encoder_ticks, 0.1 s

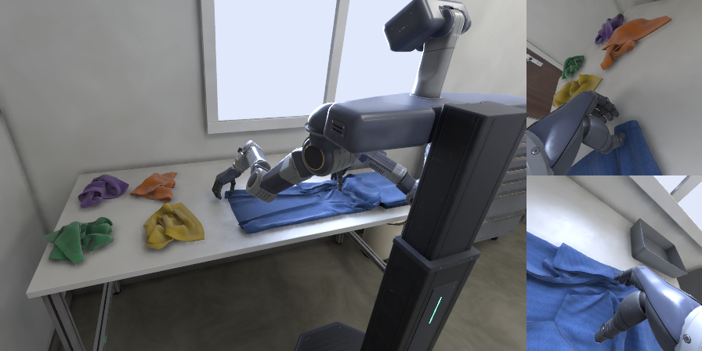R joints 35 29 -67 103 0 -93 53, 486 -136 873, -5 2 -100, 95 -32 -5, 96, tips 15 -12 123, 21 104 125, 4 106 126, -12 107 122, -28 104 102. L joints 18 52 -43 43 -6 -90 96, 614 355 822, 0 3 -100, -8 -100 -3, 32, tips 15 -23 124, 21 -70 125, 4 -71 125, -12 -71 121, -27 -73 109. Torso joints 602. Base. Camera -480 598 1491, 83 -32 -46, -34 -94 4
2442,2374,1290,3221,2043,992,2653,96,15,-12,123,21,104,125,4,106,126,-12,107,122,-28,104,102,2256,2644,1564,2532,1980,1019,3135,32,15,-23,124,21,-70,125,4,-71,125,-12,-71,121,-27,-73,109,602,0,0,2048

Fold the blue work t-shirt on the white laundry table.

2456,2399,1287,3222,2102,1033,2572,79,15,1,125,21,92,126,4,94,126,-12,94,122,-28,95,107,2255,2644,1564,2531,1980,1020,3135,32,15,-23,124,21,-71,125,4,-71,125,-12,-70,122,-28,-73,109,602,0,0,2048
